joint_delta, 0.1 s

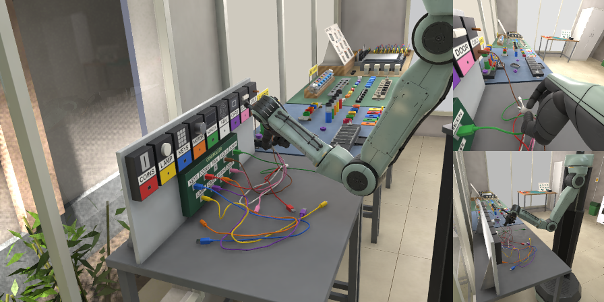R joints 55 19 104 -46 -103 99, 273 -546 996, 14 -46 -88, -95 -30 1, 1, tips 20 41 131, 24 67 132, 8 54 75, -14 52 67. Torso joints 693. Base. Camera 825 768 1550, -26 -89 -36, -95 31 -8

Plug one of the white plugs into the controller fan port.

R440493501482513478499t505524485i505479486m500500499r500499500 B500500500
